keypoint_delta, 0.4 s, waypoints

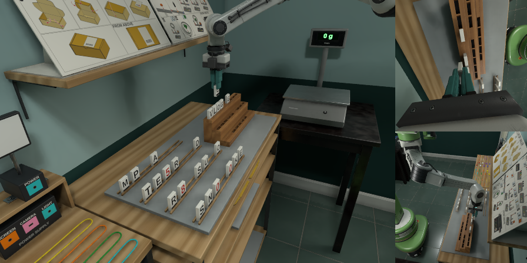R 62 311 1001, 0 100 0, 89 0 -46, 9. Base. Camera 520, -2 46 89, 100 4 0

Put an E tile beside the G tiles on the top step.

R556506586508499495492499504
